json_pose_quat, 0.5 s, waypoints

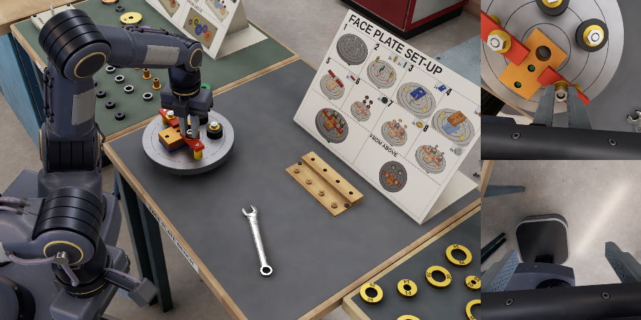R 398 -200 310, 0 0 -100, 0 -100 0, 110. L 245 407 119, 0 0 -100, 100 3 0, 15. Base. Camera 728 -518 1046, -25 66 -70, 94 35 -1
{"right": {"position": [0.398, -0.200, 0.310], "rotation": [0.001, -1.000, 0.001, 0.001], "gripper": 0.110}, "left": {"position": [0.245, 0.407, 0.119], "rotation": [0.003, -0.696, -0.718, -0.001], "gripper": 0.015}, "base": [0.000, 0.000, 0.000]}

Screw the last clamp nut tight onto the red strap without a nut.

{"right": {"position": [0.399, -0.199, 0.310], "rotation": [0.000, -1.000, 0.001, 0.001]}, "left": {"position": [0.246, 0.407, 0.117], "rotation": [0.001, -0.975, -0.223, -0.001], "gripper": 0.000}}
